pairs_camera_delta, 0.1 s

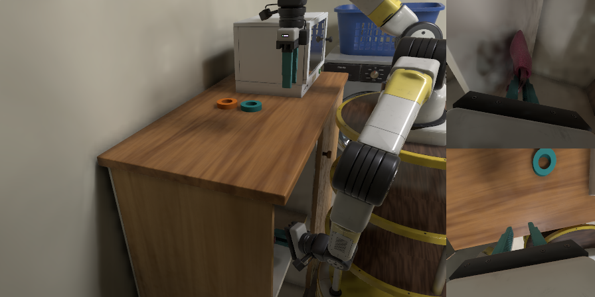R 184 -187 930, 5 89 45, 42 -43 80, 40. L 155 286 1114, -63 2 78, -28 -94 -20, 12. Camera 1306, -5 -89 -45

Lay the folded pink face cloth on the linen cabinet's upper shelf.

R: position x=+0 y=+0 z=+0 | L: position x=+12 y=+19 z=+4 rotation rx=-2.6 ry=+1.2 rz=-2.1 grip=-3
